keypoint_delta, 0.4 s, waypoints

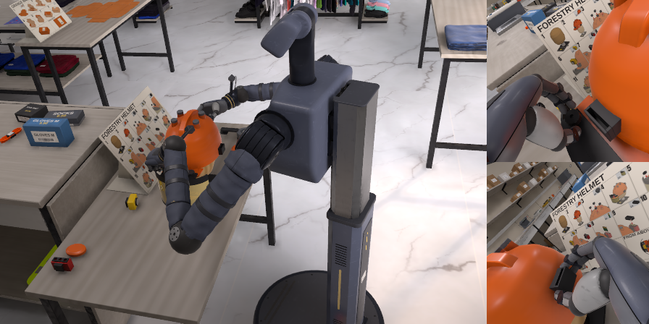R -244 938 1622, -26 18 -95, -97 -1 26, 29, tips 14 24 124, 23 68 125, 6 68 125, -10 43 56, -22 42 51. L -366 966 1346, 1 96 26, 84 14 -53, 26, tips 15 -26 124, 24 -68 125, 6 -68 125, -10 -40 66, -22 -39 59. Base. Camera 1163, -5 58 81, 100 9 0

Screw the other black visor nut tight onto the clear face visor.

R500502501485499503514499495t505543480i497474490m500479491r500500500l500500500 L514500503458496518490502478t502478494i499511497m500511496r500499495l501499496 B500500500
